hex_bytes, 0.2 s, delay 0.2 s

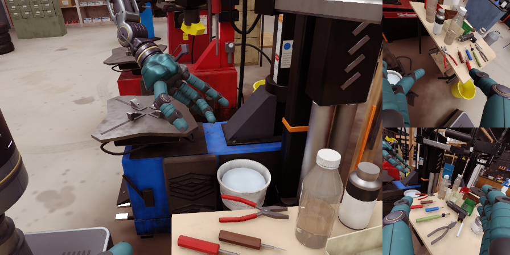R -52 342 195, 73 7 68, 67 -26 -69, 202, tips 0 -119 232, 37 116 235, 0 116 235, -37 116 235. L -8 401 752, 55 60 -58, -50 -32 -81, 137, tips 0 86 232, 37 -164 206, 0 -80 235, -37 -164 206. Camera 603, -3 50 87, 100 6 0

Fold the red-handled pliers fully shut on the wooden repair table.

80080080280080080000080080080080080080080080080080080080080D89A9178A976B7D656E8008047F48007CE7DA8007908008007CE7DA
